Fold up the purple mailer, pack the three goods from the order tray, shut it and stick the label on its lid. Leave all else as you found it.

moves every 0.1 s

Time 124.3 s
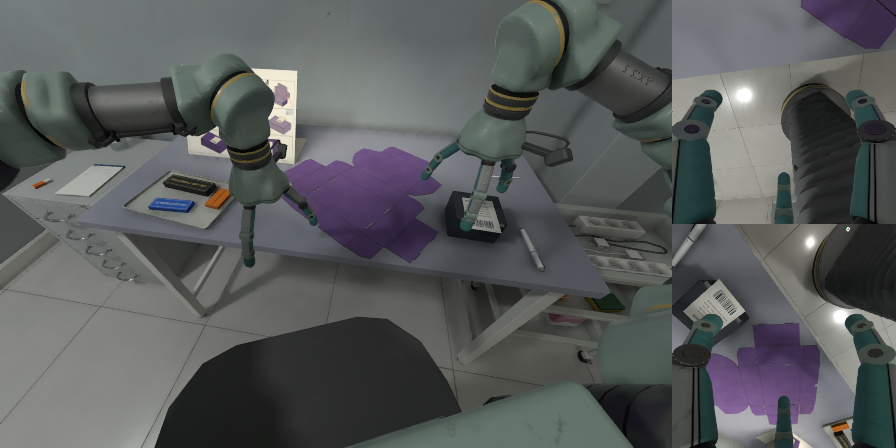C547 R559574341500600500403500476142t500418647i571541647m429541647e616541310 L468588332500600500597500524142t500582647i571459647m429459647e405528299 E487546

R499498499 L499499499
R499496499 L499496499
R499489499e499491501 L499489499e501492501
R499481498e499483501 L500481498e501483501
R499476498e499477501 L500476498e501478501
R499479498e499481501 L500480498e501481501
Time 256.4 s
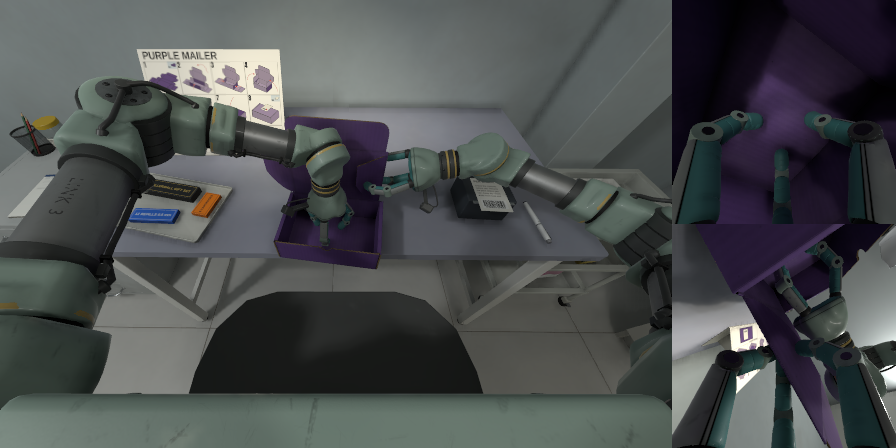C553 R519599358407534513464419454012t500487646i520512646m495502646e618574297 L494631345500600500420500560052t500534645i529481645m472480645e431546326 E500553

Rt500511494i485491492m517491488
Rt500512494i483490491m518491487
Rt500505498i494497497m510495494
Rt500497502i504502502m501500500
Rt500496501
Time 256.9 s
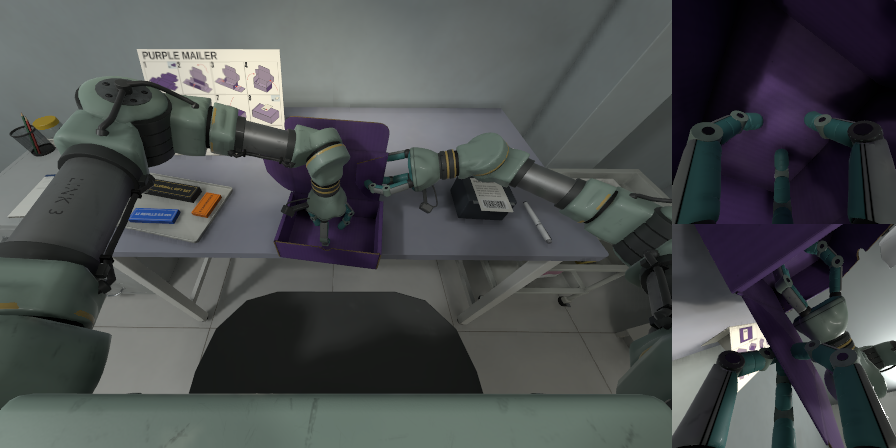C553 R518599358407534513464419454005t500490644i516509644m497502645e618574297 L494631345500600500420500560052t500534645i529481645m472480645e431546326 E500553

hold
Rt500499500
Rt500508496i490494495m512494492
Rt500516491i479488488m522489483
Rt500519490i476487486m524487480
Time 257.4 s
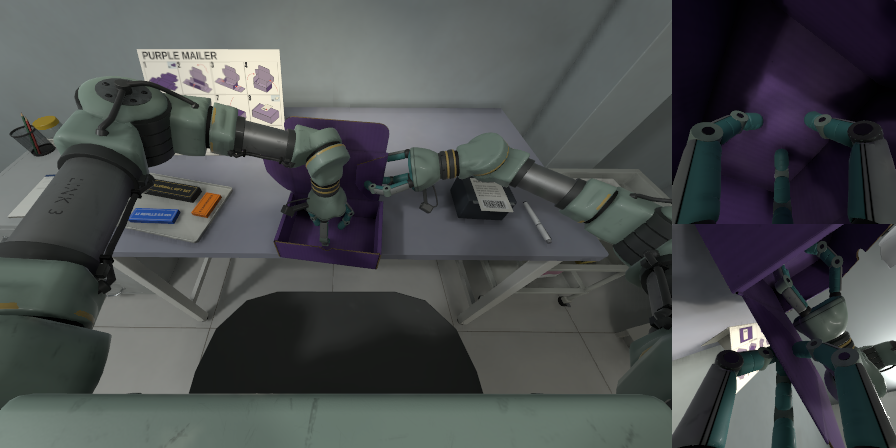C553 R518599358407534512464419454004t500490643i516509644m498501644e618574297 L494631345500600500420500560052t500534645i529481645m472480645e431546326 E500553

Rt500510495i486493493m517491488
Rt500503499i495498498m509496494
Rt500496502i503502502m501501500
Rt500495501i503502501m500501500
hold
Rt500500499i499499499m503499498
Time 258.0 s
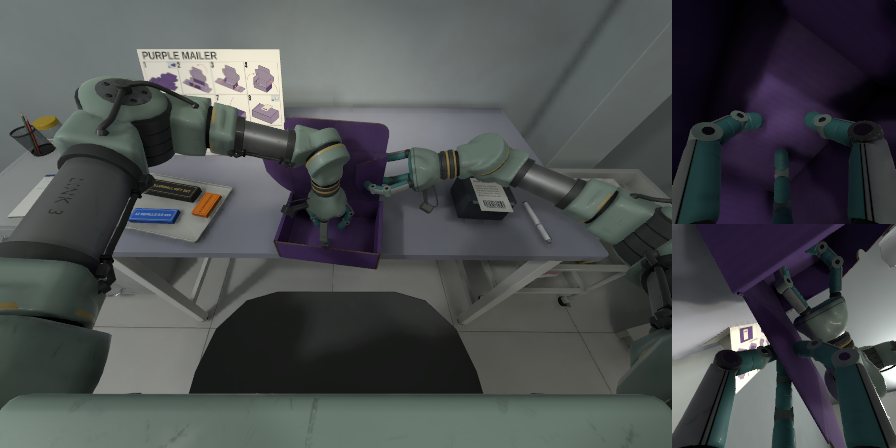C553 R519599358407534513464419454009t500487645i518510645m497502645e618574296 L494631345500600500420500560052t500534645i529481645m472480645e431546326 E500553

Rt500510495i487492494m514493490
Rt500519489i477487486m523488480
Rt500517490m523488480
Rt500509495i487493493m515492489
Rt500501499i496498498m507497495
Rt500495502i504503502m500502501
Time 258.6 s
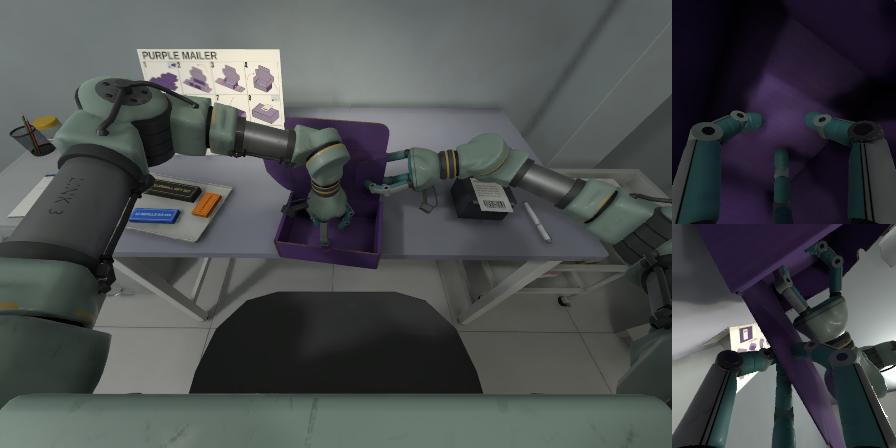C553 R518599358407534513464419454004t500490643i515508644m498501644e618574297 L494631345500600500420500560052t500534645i529481645m472480645e431546326 E500553

Rt500495502m500502501
Ri502502501
Rt500505498i492496497m508497495
Rt500515492i481489489m518491485
Rt500520488i475486484m524487478
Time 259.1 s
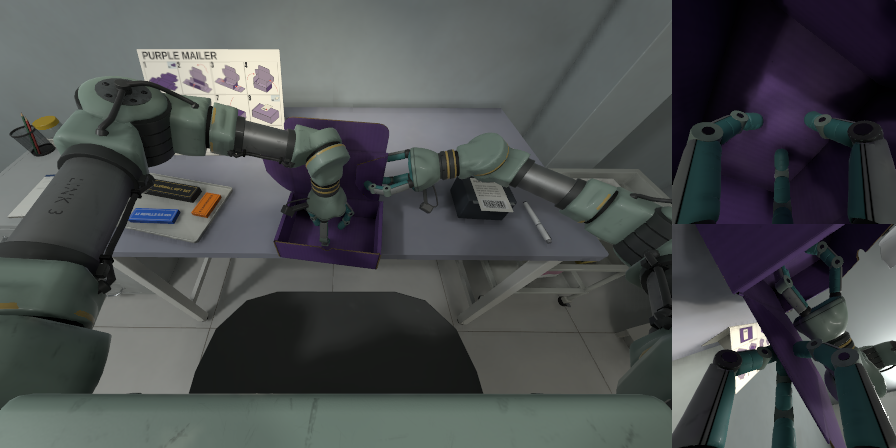C553 R518599358407534512464419454005t500489643i516509644m498501644e618574297 L494631345500600500420500560052t500534645i529481645m472480645e431546326 E500553

Rt500512493i483490490m518491485
Rt500505498i491495496m511495493
Rt500498501i499500500m503500499
Rt500495502i503502502m499503502
Rm499503501
hold
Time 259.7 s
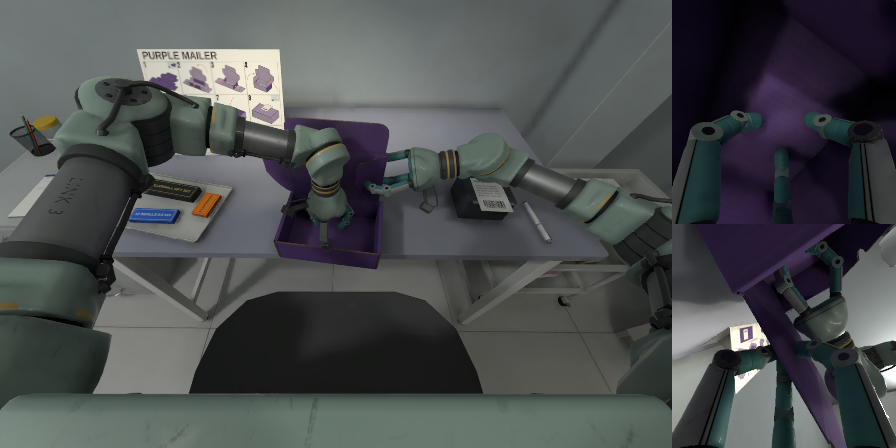C553 R519599358407534513464419454010t500486645i518510645m497502645e618574296 L494631345500600500420500560052t500534645i529481645m472480645e431546326 E500553

Rt500506497i491495496m509496494
Rt500505497i491495495m508497494 Lt500499501i499503501m501504501
R499499500t500491501i502501499m492506501 Lt500493499i492507498m509509498
Rt500475503i517510502m474516504 Lt500487497i484511495m516513495
Rt500471503i522513502m463523503 Lt500486496i483512494m517513494
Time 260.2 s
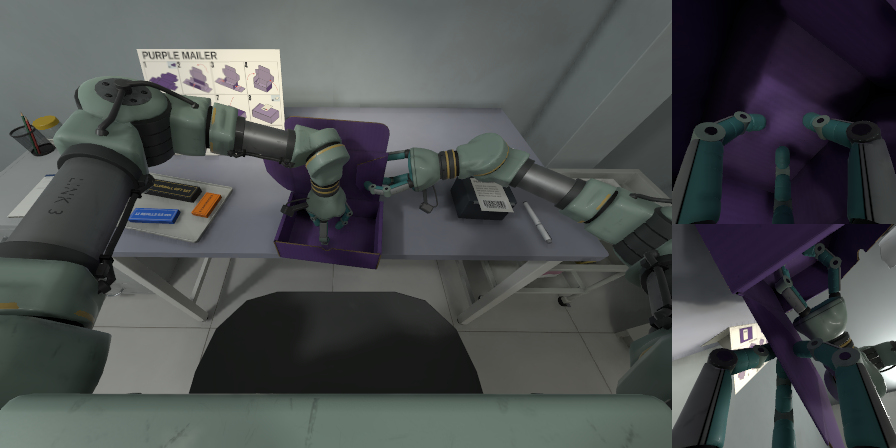C553 R519599358407534512464419454021t500479645i521512645m491505645e618574296 L493631345500600501420499560039t500531644i523486643m479486643e431546326 E500553

Rt500475501i522513501m467519501 Lt500491499i491506498m507505498
Ri516510500m481511499 Lt500508504i514492505m485492505
Rt500494500i511507500m493504500 Lt500515506
Lt500519507i516491506m483490506
Rt500501500i502502500m500499500 Lt500519506i514492505m485491505
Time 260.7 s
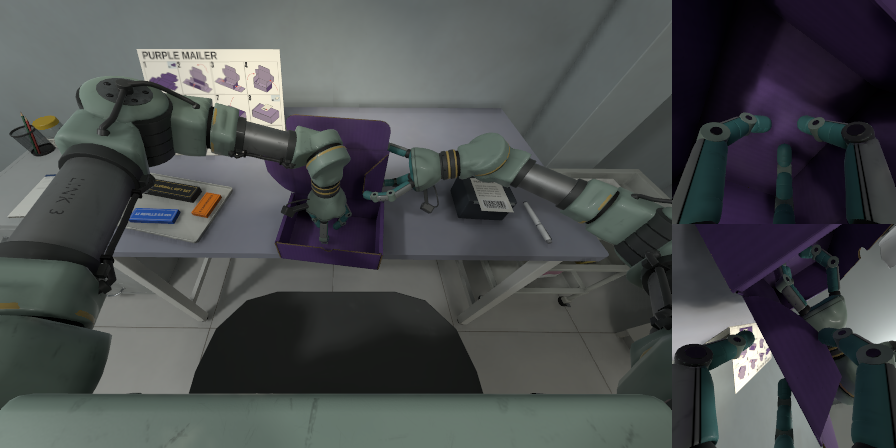C553 R519599358407534513464419454080t500454646i545526646m461524647e618574296 L493631345500600501420499560036t500526644i523487643m477488644e431546326 E500553

Rt500501500i499500500 Lt500519505i513492504m486491504
Ri497499500 L499500500500500500500t500519505i513492504m487491504
R499499500i496498500 Lt500519503i513492503m487492503
Ri495498500 Lt500516503i512493503
Ri495497500
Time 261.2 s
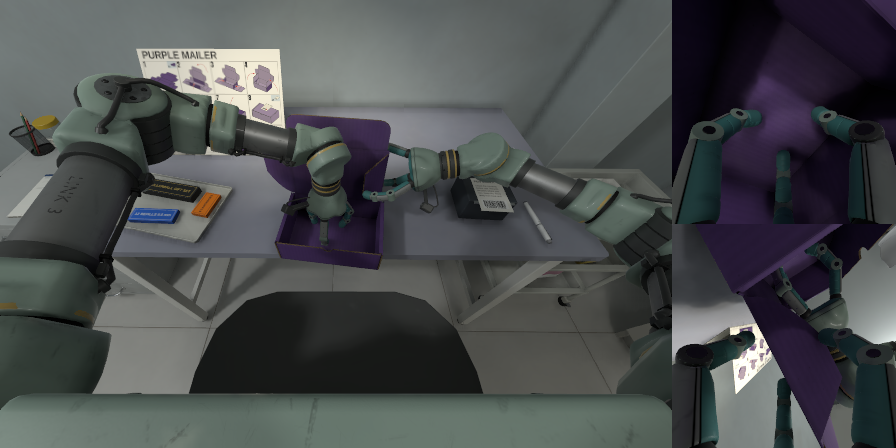C553 R519599358407534512464419454078t500455646i544526646m461522646e618574296 L494630345500600501420499560063t500544649i532482647m467480647e431545326 E500553

Ri495497500 Lt500501500i507496502
Ri495496500 Lt500498500i505497502m497499501
Ri495496500 L498505497t500496499m499500501
R499499499 L497510496499500500500t500493499i504498502m500501501
R503499498i496497500 L497515495t500493498i503498501m501501500
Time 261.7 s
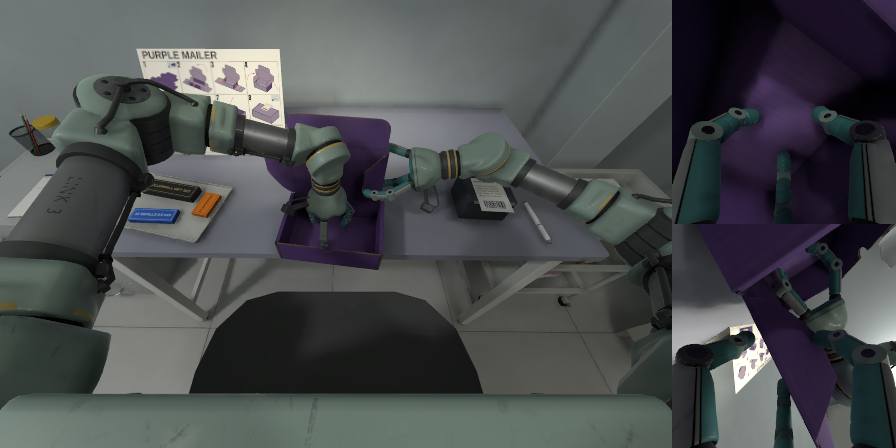C553 R519599358407534512464419454074t500455646i539523646m461522646e618574296 L494630345500600501420500560066t500543648i534481647m464479648e431545326 E500553

R515499495 L496516495t500493498i502498501m502502500
R529499494 Lt500493498i502498501m504502500
R540499493 Lt500492499m505503501
R540500489500500498500i501501500 L497511496t500493499i501499502m507503500
R530501473499500493500i502502500 L497497496m508503501
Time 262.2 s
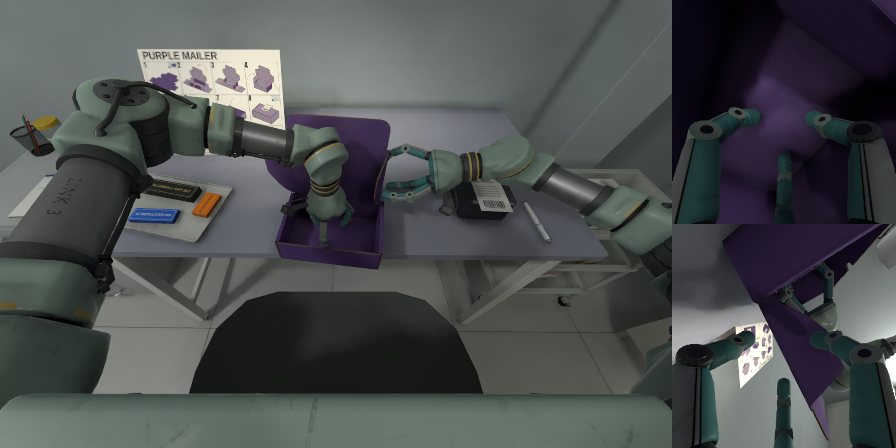C553 R531599356407534513464419454072t500455646i537521646m461522646e624573290 L494630345502600500420501560060t500535646i533482646m463480647e430546326 E500553

R516502456498500487500 L497480495i500498503m509504501
R505502441498500483500 L498460493t500501500i500498502m510504500
R497502436497499480500 L498443492501500500500t500502501i498501500m504502499
R487503440496499476500 L491443492500500495500t500503501i497502498m500499499
R477503452495499471500 L479453497499499490500m498499499
